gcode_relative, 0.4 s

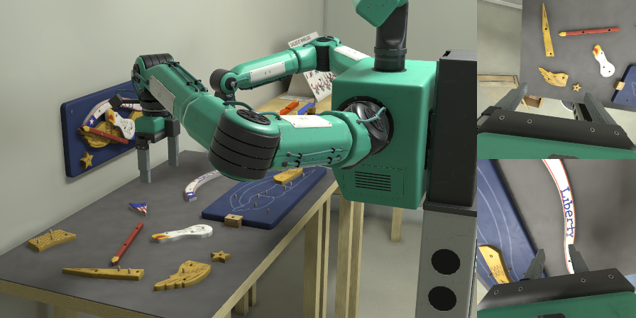R 588 -240 96, -1 0 -100, 99 -14 -1, 45. L 449 409 249, 0 0 -100, 0 -100 0, 110. Base. Camera -252 1619 715, 37 -88 -31, -92 -39 0

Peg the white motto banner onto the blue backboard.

T1 G91 G1 X44.1 Y38.4 Z-41.5 A0.0 B0.1 C-2.1 S45.4
T2 G91 G1 X0.0 Y0.7 Z-0.2
